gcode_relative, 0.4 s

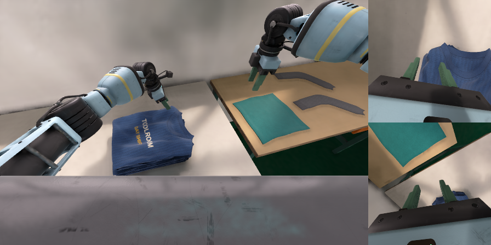R 564 -275 1084, 0 1 -100, -100 1 0, 49. L 621 89 914, 8 -34 -94, -97 -26 1, 49. Base. Head 0 52. Camera 93 0 1431, 62 0 -79, 0 -100 0

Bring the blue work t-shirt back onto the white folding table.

T2 G91 G1 X-3.3 Y-3.4 Z-20.3 A0.5 B0.0 C0.5 S49.2
